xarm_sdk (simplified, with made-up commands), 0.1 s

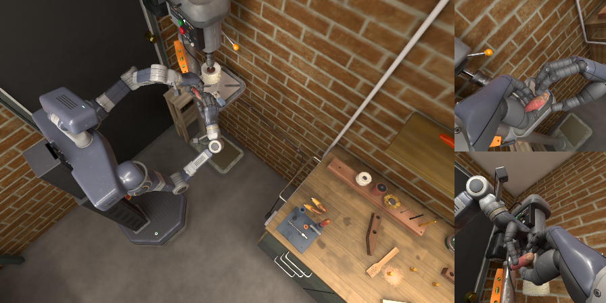R 545 -82 272, 24 97 -1, 34 -7 94, 40, tips 15 20 124, 21 75 125, 4 75 125, -13 75 122, -28 77 110. L 558 -41 276, 13 -5 -99, -96 23 -14, 18, tips 16 -33 124, 22 -66 125, 5 -65 125, -12 -61 121, -27 -62 109. Base. Camera 126 -747 1295, 29 33 -90, 73 -68 -1
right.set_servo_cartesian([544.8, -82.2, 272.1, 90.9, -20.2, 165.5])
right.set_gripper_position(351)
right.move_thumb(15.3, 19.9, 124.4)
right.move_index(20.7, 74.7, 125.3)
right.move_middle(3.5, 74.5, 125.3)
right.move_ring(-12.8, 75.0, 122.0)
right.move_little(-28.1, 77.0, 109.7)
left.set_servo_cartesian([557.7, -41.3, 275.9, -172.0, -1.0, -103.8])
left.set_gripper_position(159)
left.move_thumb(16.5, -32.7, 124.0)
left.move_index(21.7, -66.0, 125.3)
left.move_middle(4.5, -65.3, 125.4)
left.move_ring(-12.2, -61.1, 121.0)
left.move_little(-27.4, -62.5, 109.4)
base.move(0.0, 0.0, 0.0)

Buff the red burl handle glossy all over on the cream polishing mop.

right.set_servo_cartesian([539.0, -104.7, 272.4, 90.9, -22.3, 165.5])
right.set_gripper_position(356)
right.move_thumb(15.4, 19.9, 124.5)
right.move_middle(3.5, 75.2, 125.3)
right.move_little(-28.0, 76.3, 109.7)
left.set_servo_cartesian([557.7, -41.4, 275.8, -172.0, -0.9, -103.8])
left.set_gripper_position(26)
left.move_thumb(18.1, -63.6, 109.9)
left.move_index(20.1, -48.6, 119.3)
left.move_middle(4.7, -56.2, 122.1)
left.move_ring(-12.5, -57.5, 120.1)
left.move_little(-27.4, -63.2, 109.5)
base.move(0.1, 0.0, 0.0)
